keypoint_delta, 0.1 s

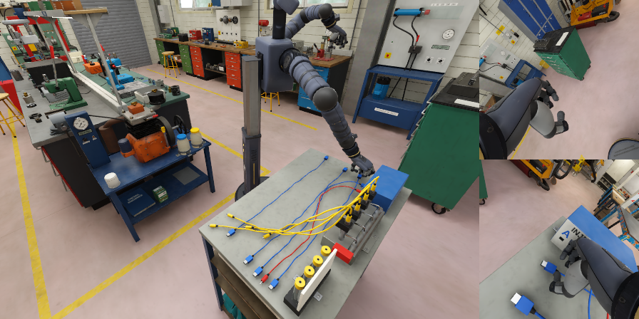R 612 778 898, 7 99 8, 82 -1 -57, 16, tips 17 25 107, 17 69 108, 6 43 74, -10 40 66, -21 39 60. L 569 261 1444, 0 100 0, -98 0 -19, 13, tips 17 -27 106, 17 -67 107, 6 -43 74, -10 -40 66, -21 -39 60. Base. Camera 807, -3 59 81, 100 4 0

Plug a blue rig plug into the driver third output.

R499517501497500502504500496t500499500i500500500m500500500r500500501l501500500 L500500500495500499504500501t500500500i500500500m500500500r500500500l500500500 B500500500
